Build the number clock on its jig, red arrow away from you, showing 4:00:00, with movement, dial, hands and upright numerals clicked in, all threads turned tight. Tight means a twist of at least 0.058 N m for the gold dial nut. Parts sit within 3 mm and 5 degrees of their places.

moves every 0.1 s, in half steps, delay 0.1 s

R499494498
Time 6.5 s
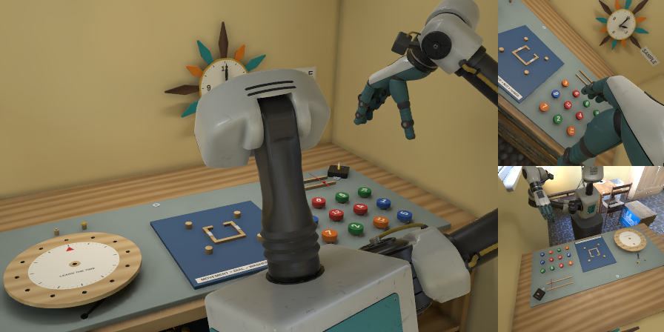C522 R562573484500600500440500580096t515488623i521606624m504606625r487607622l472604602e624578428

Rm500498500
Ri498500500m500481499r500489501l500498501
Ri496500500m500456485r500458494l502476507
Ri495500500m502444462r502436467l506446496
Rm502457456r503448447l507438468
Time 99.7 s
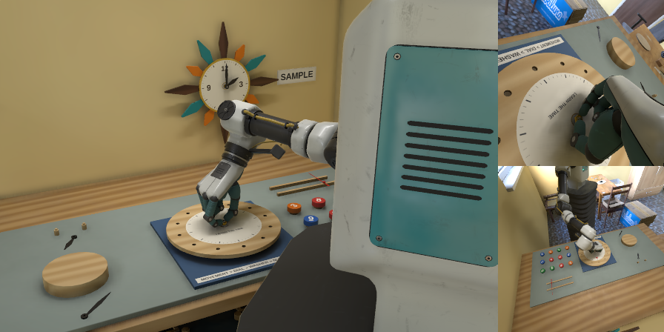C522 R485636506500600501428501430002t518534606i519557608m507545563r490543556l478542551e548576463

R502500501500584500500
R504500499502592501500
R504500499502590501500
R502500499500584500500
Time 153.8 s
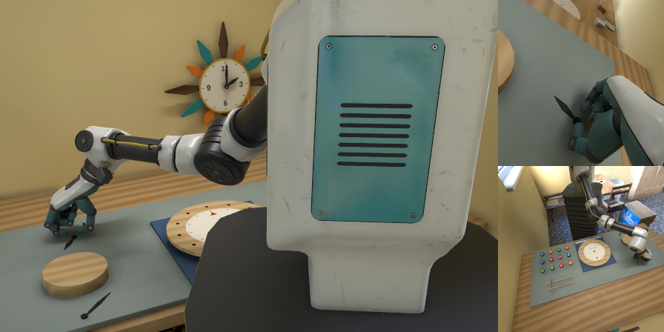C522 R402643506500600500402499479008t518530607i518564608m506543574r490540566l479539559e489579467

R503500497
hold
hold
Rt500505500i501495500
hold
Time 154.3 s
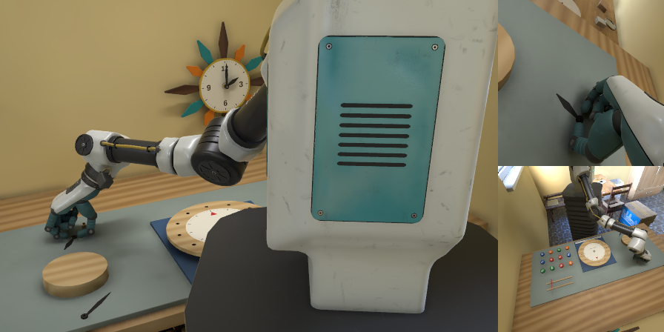C522 R402645506499600500402499479008t518530607i518564608m506543574r490540566l479539559e489579467

hold
Ri500495500
Ri500495500
Rt500497500i500495500
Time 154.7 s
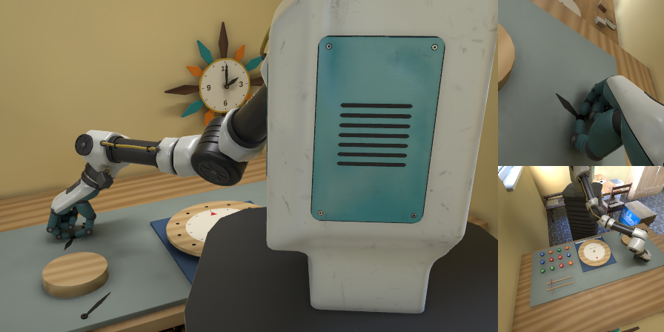C522 R402645506499600500402499479001t518535607i518558608m506543574r490540566l479539559e489579467

Rt500499499i500499499
Rt500502498i500498498m500500498r500500498l500500499
R503494497i500498498m500500497r500500497l500500498
R503488497t500504498i500496498m500500497l500500497
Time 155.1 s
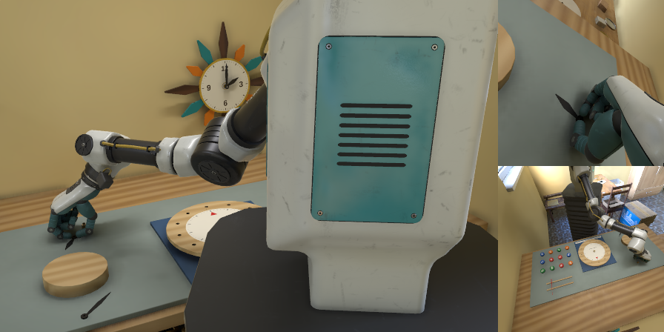C522 R402645506499600500402499479001t518534606i519557607m506544573r490540565l479539559e489579467

R501472498i501496498m500500497r500500497
R501454498t500505498i501495498m500500497r500500497l501501497
R502438499i501494498m500500497
R502428499i501494497m500500497r500500497l501501498
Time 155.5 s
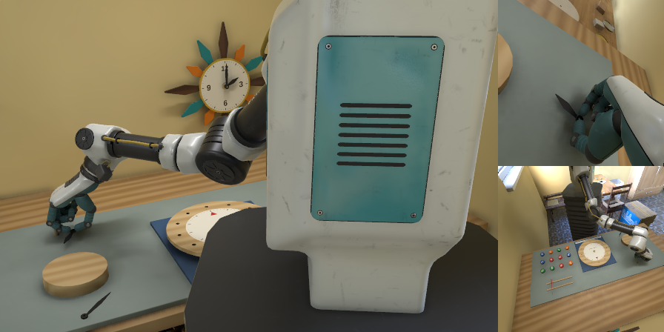C522 R402639506499600500402499479001t518534606i519556608m506544569r490540561l479539555e490579468

R503428497t501506498m500500497l500500498
R503436497m500500497r500501497l500500498
R503454497
R501474498m500500497r500501498l500501498
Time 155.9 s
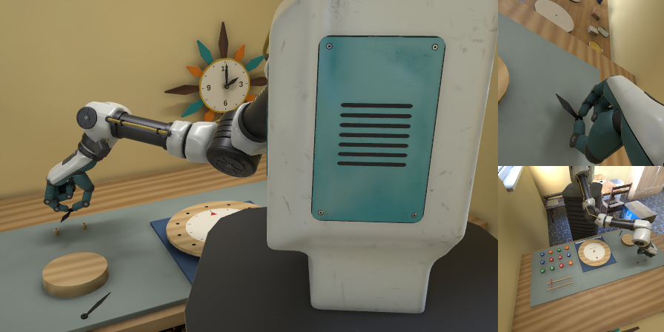C522 R403627506499600500402499479001t518534607i519556608m507544566r490541558l479540553e495578472

hold
R501496498t500506497m500501498r499501498
hold
hold
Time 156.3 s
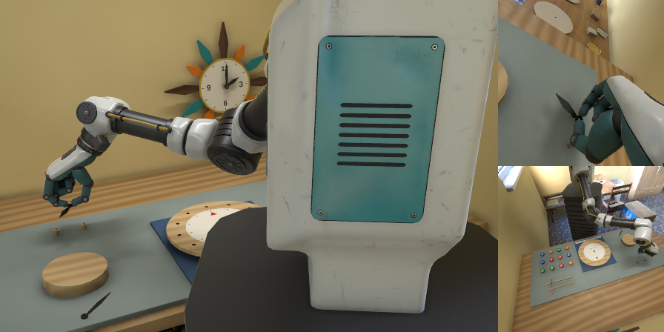C522 R402625506499600500402499479001t518534607i519556608m507544563r490542557l478541551e495577473

B495499503
B487496507
R505494497500500500500 B476493512
B467490516
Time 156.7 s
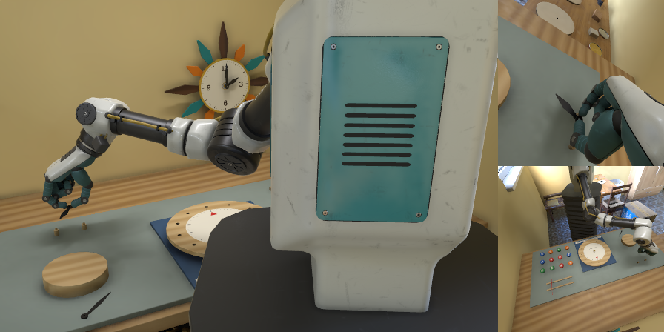C522 R403626505500600500403500478001t518534607i519556608m507545563r490542556l478541551e496577473

B459487521
B453485524
B449484526
B447483527
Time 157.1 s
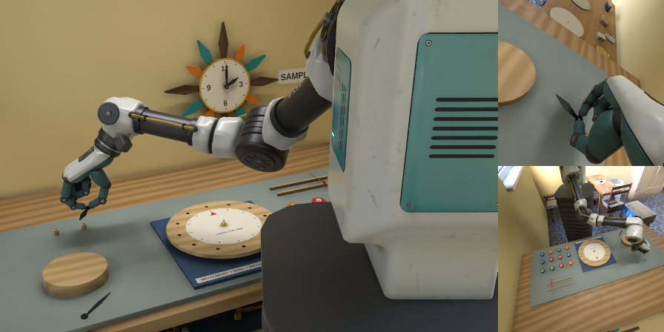C522 R414625502500600500404499472001t518534607i519556608m507545563r490542556l478541551e508577476

B446482528
B448483527
B450484526
B455486523
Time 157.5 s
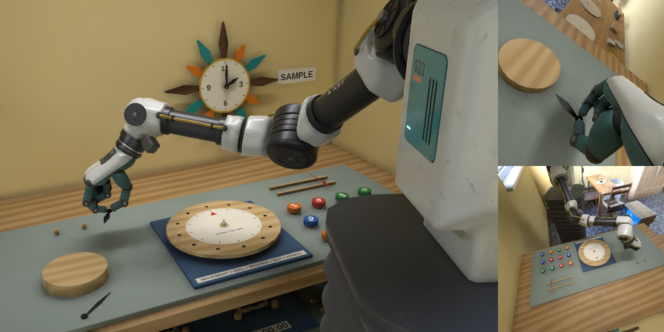C522 R426625499500600500407499464001t518534607i519556608m507545563r490542556l478541551e521577480

B462488519
B470491515
B479494511
B489497506
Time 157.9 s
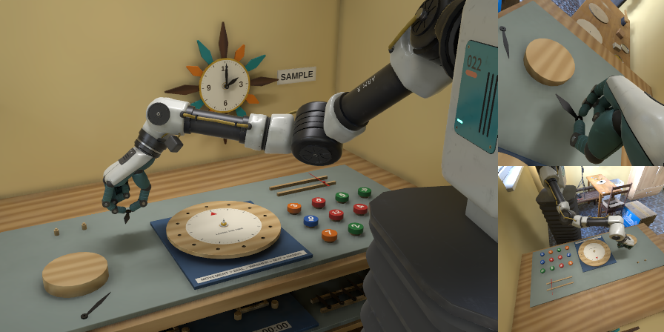C522 R436625497499600500409499459001t518534607i519556608m507545563r490542556l478541551e531577483

hold
hold
hold
hold
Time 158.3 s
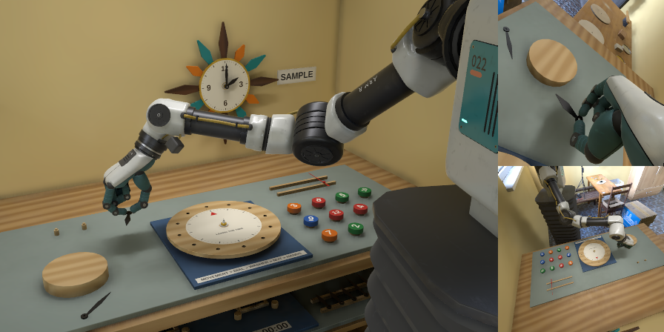C522 R435625496500600500409500459001t518534607i519556608m507545563r490542556l478541551e533577484

hold
hold
hold
hold
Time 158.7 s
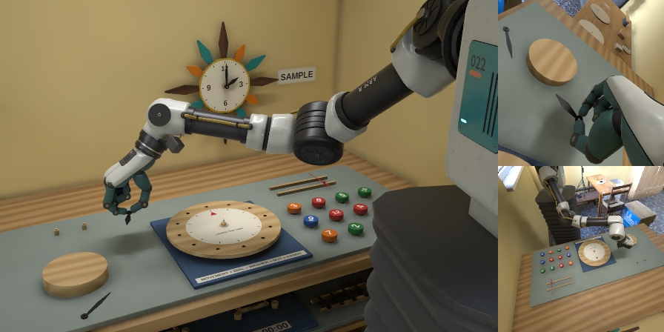C522 R436625497500600500409499459001t518534607i519556608m507545563r490542556l478541551e533577484

hold
R529498502500478500500
R559500506500454500500
R584500513500434500500
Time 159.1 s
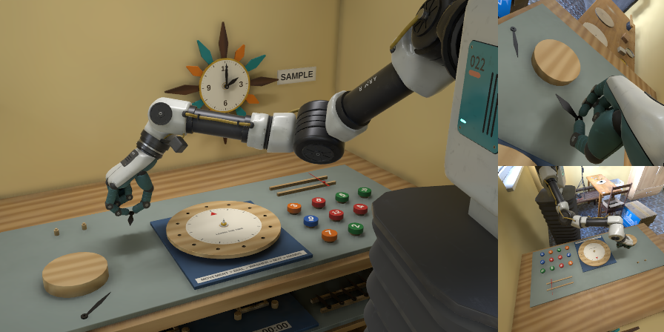C522 R439626497500600500413500451001t518534607i519556608m507545563r490542556l478541551e534577485

R594500514500426500500
R598502513500422500500
R599502511498420499500
R601502512498420499500
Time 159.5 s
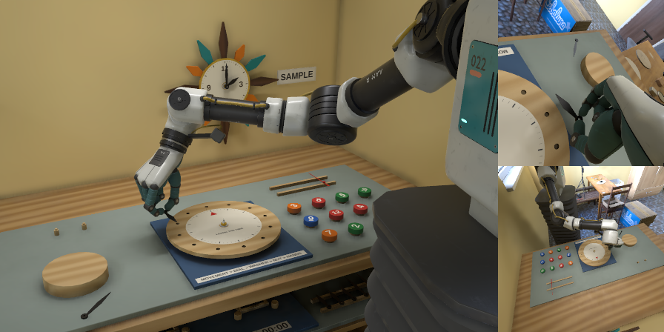C522 R456627500499600501446500416001t518534607i519556608m507545563r490542556l478541551e541571494

R600502514499420498500
R600502514501420498500
R596504513501422498500
R580514510498436499500
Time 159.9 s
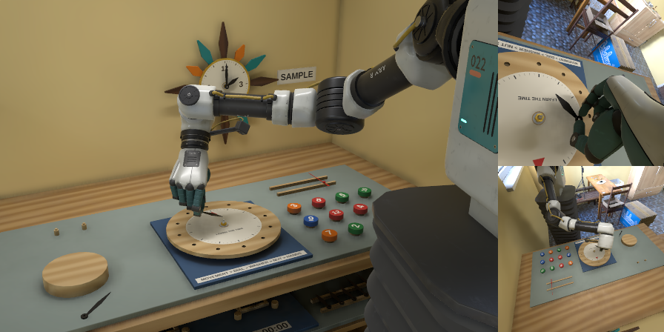C522 R475628503499600501497501400001t518534607i519556608m507545563r490542556l478541551e545568499

R560524507499454498500
R532520503499474498500
R513506499
hold
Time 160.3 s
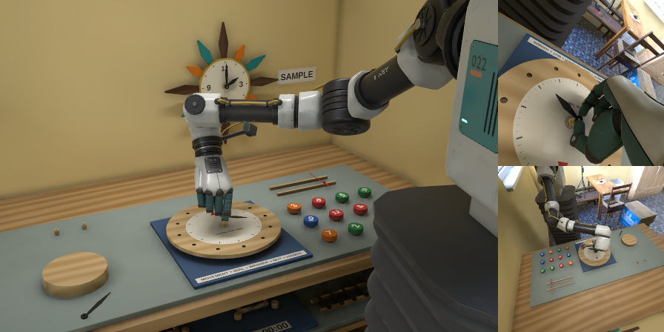C522 R485632504500600500525500403001t518534607i519556608m507545563r490542556l478541551e548568499

hold
hold
R502500499502506501500
R502502499502510501500
R504506499502508501500
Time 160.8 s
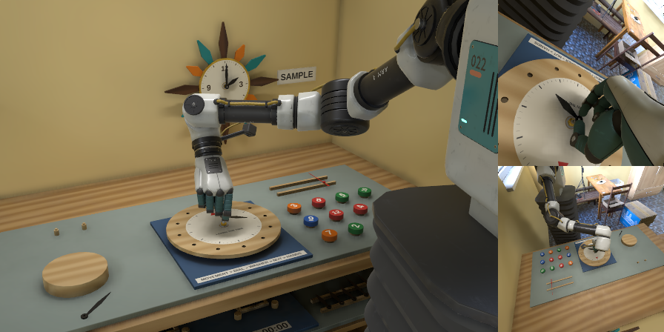C522 R485632504500600500524500403001t518534607i519556608m507545563r490542556l478541551e548568499

R502510499
R502512499
R501508498
hold
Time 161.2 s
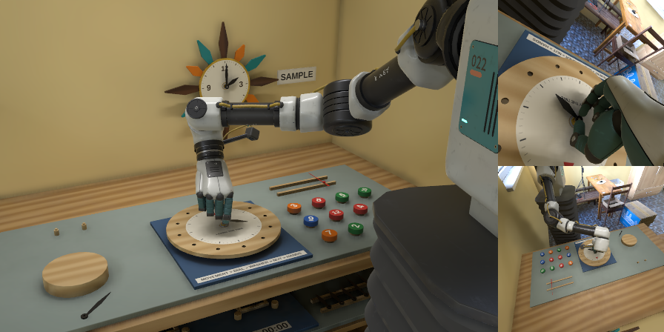C522 R485635505500600500520500402001t518534607i519556608m507545563r490542556l478541551e548569499

hold
hold
R501498498500496500500
R501498498500492500500
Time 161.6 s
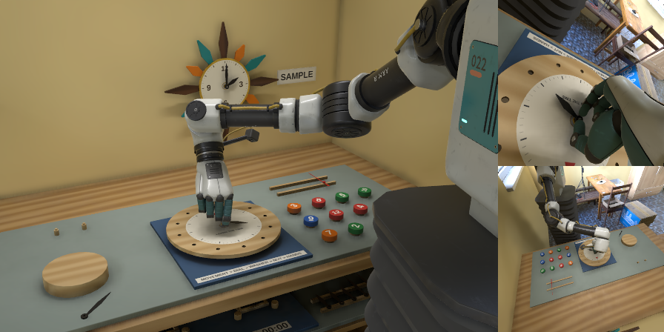C522 R485635505500600501521501402001t518534607i519556608m507545563r490542556l478541551e548569499

R501500496
R501502496
R501504498500498500500
R502508499500496500500
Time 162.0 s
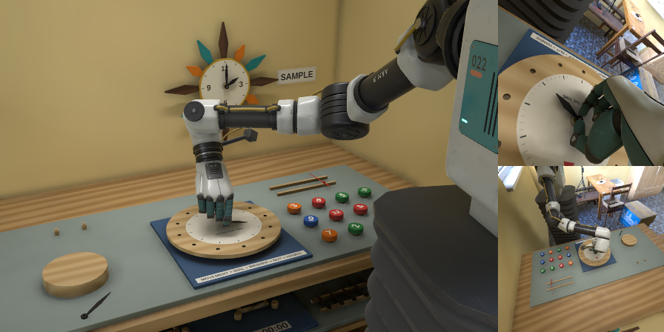C522 R485635505500600501524501403001t518534606i519556608m507545563r490542556l478541551e547570498

R503510497
R501512496500498500500
R501510498500498500500
R501512498
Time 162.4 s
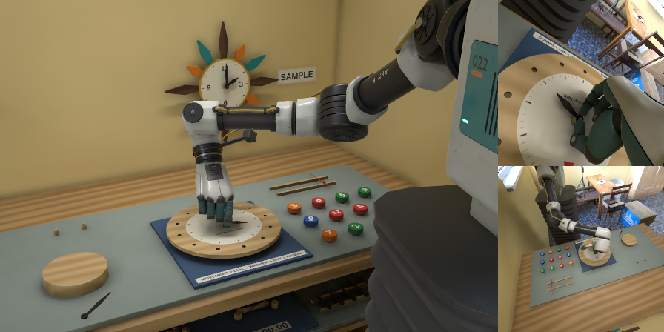C522 R485636505500600501526501403001t518534606i519557607m507545563r490542556l478541551e546571497

hold
R501510496
R501506496500502500500
R501500496498504499500
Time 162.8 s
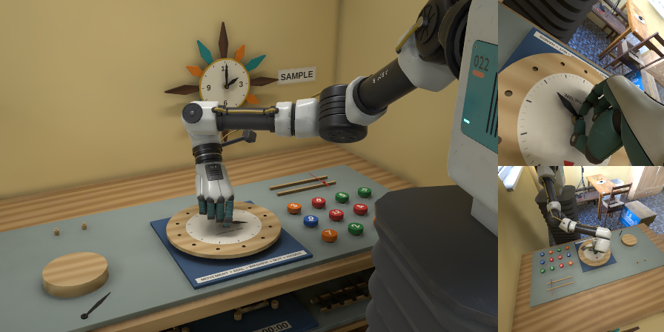C522 R485636505499600501527501404001t518535605i519557607m507545563r490542556l478541551e545571497

R501494496498504499500
R501490496500504500500
hold
hold
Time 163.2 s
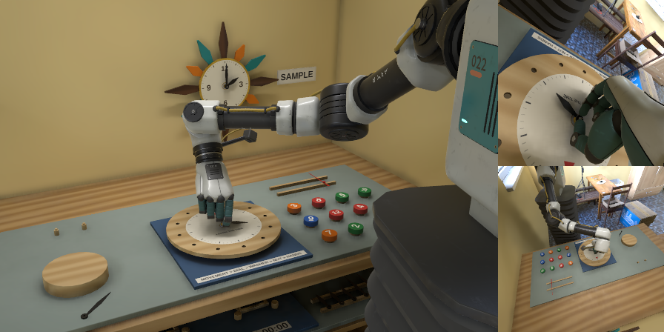C522 R485636505500600500525500403001t518535606i518557608m507545563r490542556l478541551e547570498

hold
Rt500503498i501497498r500501500
Rt500500499i500501500r500500499
R501492498t500498500i500503500r500499500
Rt500495500i499505500r500499500
Ri499507500m500499503r500499502l500499502
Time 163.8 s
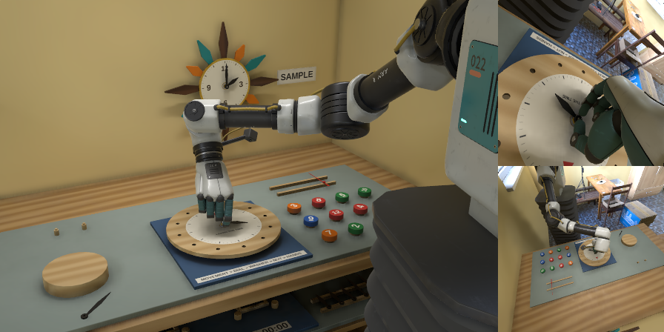C522 R485635505499600500524501403002t518534606i519557608m507545563r490542556l478541551e547570498

Rt500497500m500499506r500499504l500499505
Rm500500507r500499507l500499504
Rm500500506
R500484494500504500500m500500506l501500502
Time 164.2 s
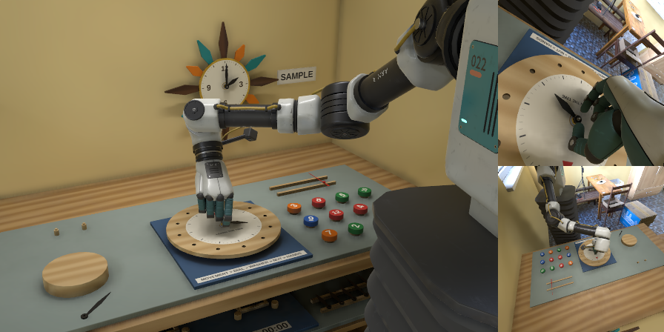C522 R485635505499600500524501403009t518530606i518564608m507544568r490540560l478540555e547570498

R497462489500508500500r500500502
R482456474500524500500r500500502
R460472449500546500500r500500502l500500502
R442490427500564500500
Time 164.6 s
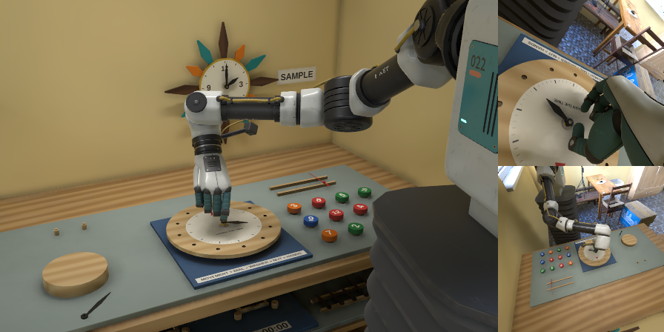C522 R483630503500600501518501402009t518530606i518564608m507543574r490540564l479540557e549567501

R436496417500572500500l500500502
R434498417499574502500
R435498419499572502500
R435500419499572502500
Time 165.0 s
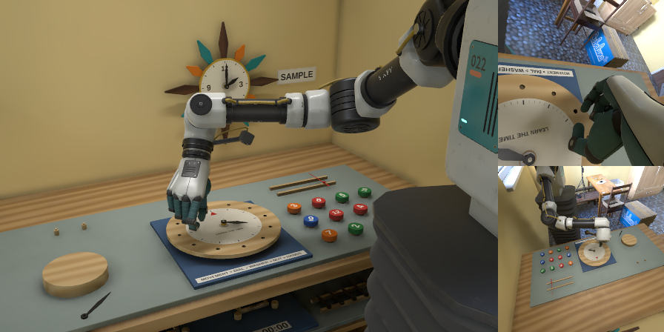C522 R471629488500600501472501404009t518530606i518564608m507543574r490540566l478540559e553569501

R434498419501574502500
R434498419501574502500
R434498419501572502500
R434498419499572502500
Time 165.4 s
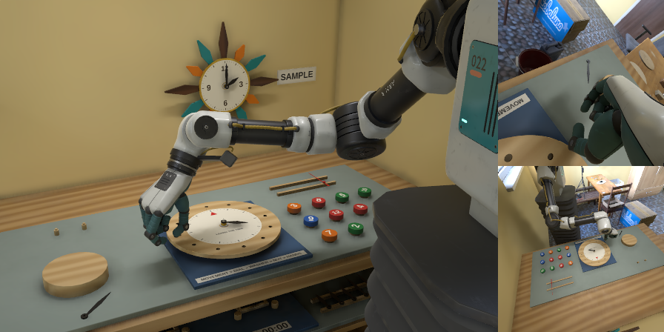C522 R459629473500600501430501429009t518530606i518564608m507543574r490540566l478540559e553581491

R434498419501574502500
R434498419502574501500
R434498419502574501500
R434498419502574501500
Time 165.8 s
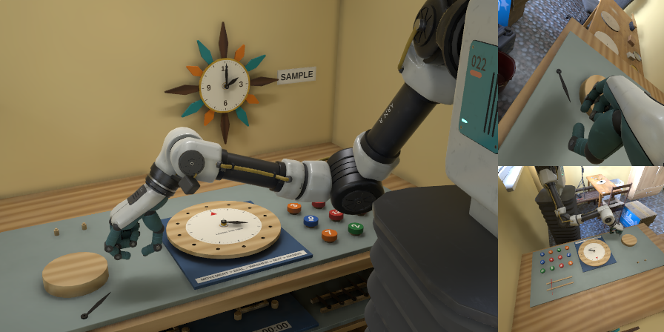C522 R445629458500600500405500470009t518530606i518564608m507543574r490540566l478540559e546596465

R434500417502574501500
R441512423502568501500
R450532436502558501500
R467550455504540501500
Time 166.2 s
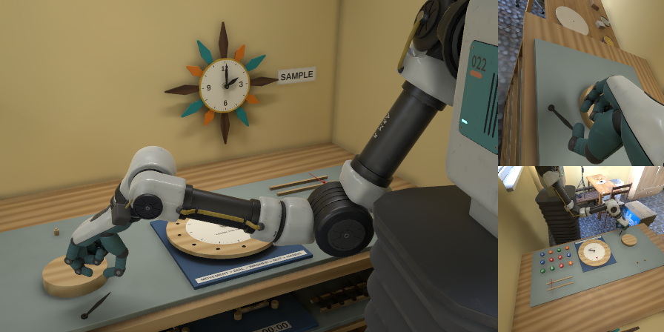C522 R432630443500600499402500518009t518530606i518564608m507543574r490540566l478540559e535598436

R484558475504522501500
R497548489502508501500
R501524496
R502504499
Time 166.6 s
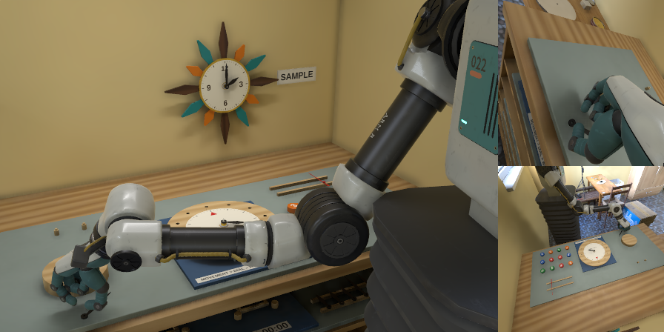C522 R428641437500600500407500537009t518530606i518564608m507543574r490540566l478540559e531595427

hold
hold
hold
R503504497
R505512497501498498500
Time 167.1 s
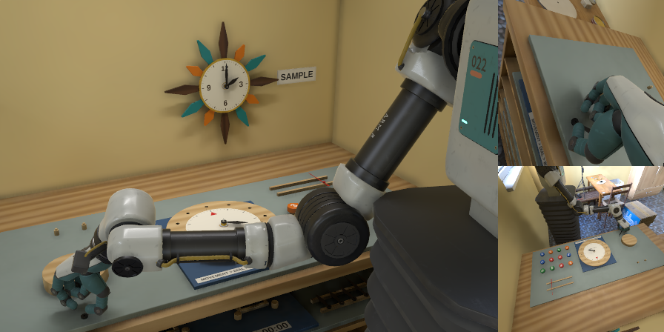C522 R428642437499600500407499537009t518530606i518564608m507543574r490540566l478540559e531595427

R505516497
R502512499
R501506498
R502502499
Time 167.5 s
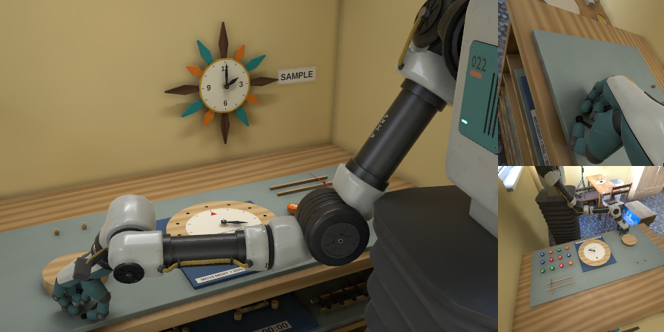C522 R428645436500600500407500536009t518530606i518564608m507543574r490540566l478540559e531595427

hold
hold
Rt500505500i500496501
hold
Ri501495500
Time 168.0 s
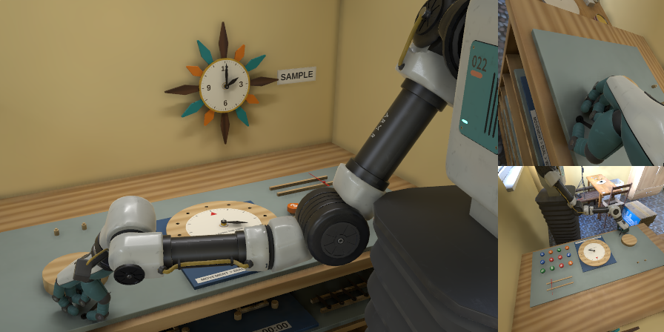C522 R428645436500600501407500536008t518530606i518563607m507543574r490540566l478540559e531595427

Ri501495500
Rt500501500i501495500
Rt500497500i500495500
Rt500496500i500495500
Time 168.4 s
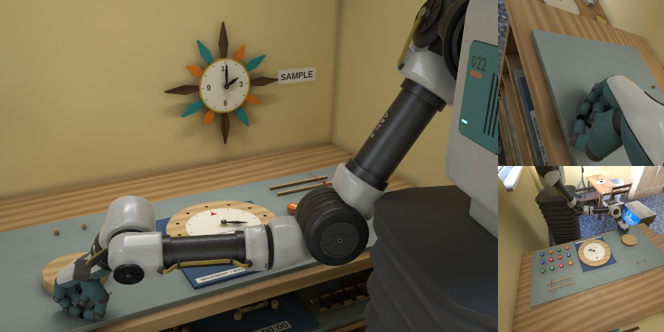C522 R428645437500600501407500536001t518535606i519559608m507544574r490540566l478540559e531595427

Rt500500499i500499499
Rt500505498i500497498m500500498r500501498l500500499
Rt501506498i501496498m500500497r500500497l501500497
Ri501496498
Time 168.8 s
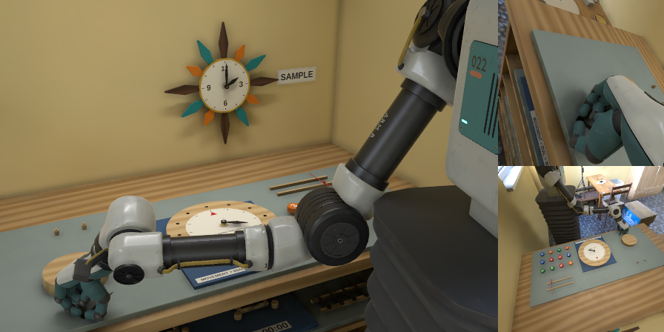C522 R428645436500600501407500536002t518533606i519556607m507544574r490540565l478540559e531595427

Rt501505498i501495498m500500497r500500497
R503498497t500506498m500500497r500500497l500500498
R503492497m500500497l500500498
R503478497i501494497m500500497r500500497l500501498
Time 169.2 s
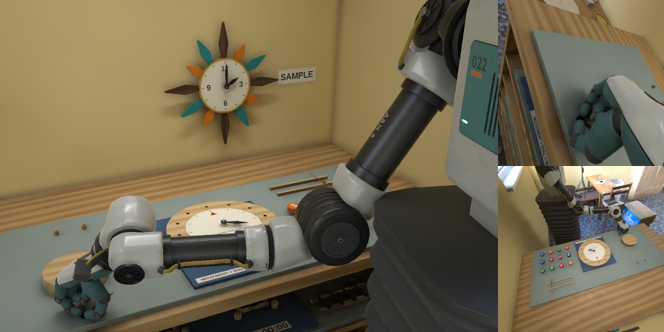C522 R428645436500600501407500536001t518534606i519557608m507544570r490540562l479540556e531595427

R502456499
R502438499m500500497r500501497l500501498
R502428499
R502430499m500500497l500501498
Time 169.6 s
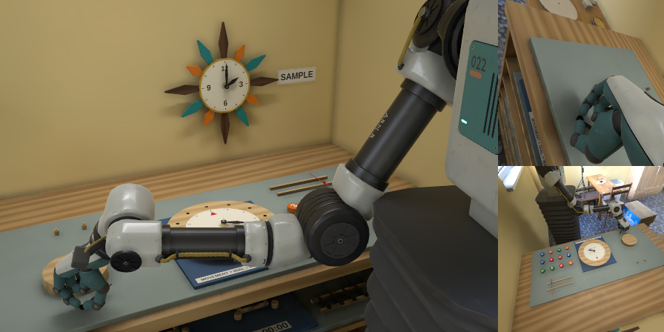C522 R428638436500600500407500536001t518534607i519557608m507544566r490540559l479541553e531595426

R501434498
R501454498m500501498r500501499
R501474498
hold
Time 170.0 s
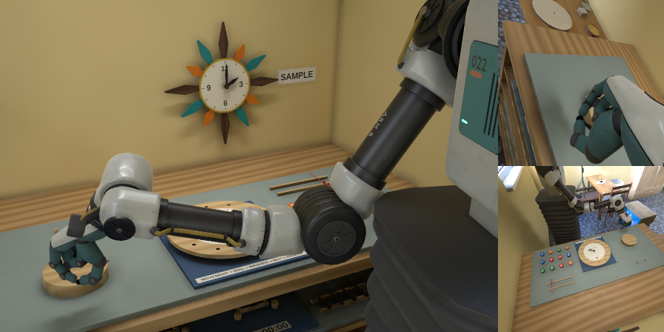C522 R428627436500600501407500536001t518534607i519557608m507544563r490541557l478542552e529594426

R502496499r499501499l500500499
hold
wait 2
B500500497
B502501488
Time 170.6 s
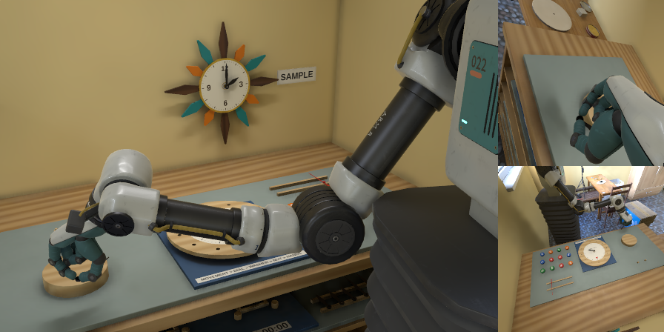C522 R428626436500600500407500536001t518534607i519557608m507545563r490542556l478542551e529594426

B504503475
B507505461
B509506449
B510506439
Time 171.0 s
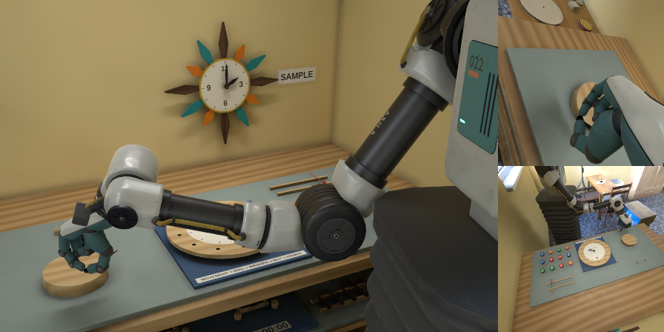C522 R430626445500600500409500542001t518534607i519557608m507545563r490542556l478542551e530594428

B511507431
B513508425
B514508421
B514508420
